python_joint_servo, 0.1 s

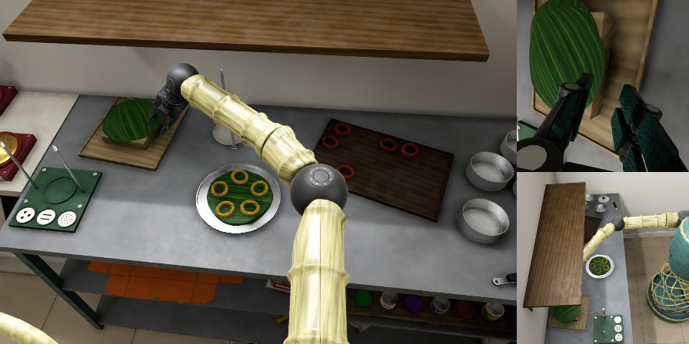R joints 90 5 91 57 -79 -60 67, 955 244 95, 17 50 -85, -26 -81 -53, 33. Torso joints 519. Base. Camera 106 -189 958, 61 10 -78, 12 -99 -4
arm.servo_j([1.571, 0.081, 1.580, 0.989, -1.373, -1.054, 1.171])
arm.gripper.move(0.033)
torso.move(0.519)
base.move(0.000, 0.000, 0.000)

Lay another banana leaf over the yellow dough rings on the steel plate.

arm.servo_j([1.533, 0.078, 1.597, 0.980, -1.380, -1.001, 1.150])
torso.move(0.524)
